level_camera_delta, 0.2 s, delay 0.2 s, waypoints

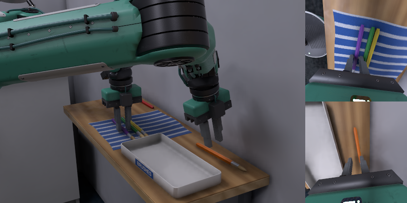R 140 416 922, 18 98 11, 82 -21 53, 24. L -101 459 1131, 0 100 0, 91 0 42, 19. Base. Camera 477, -1 32 95, 100 3 0

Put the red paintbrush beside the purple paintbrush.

R500499500501501500500 L510470560505499491508 B499500500
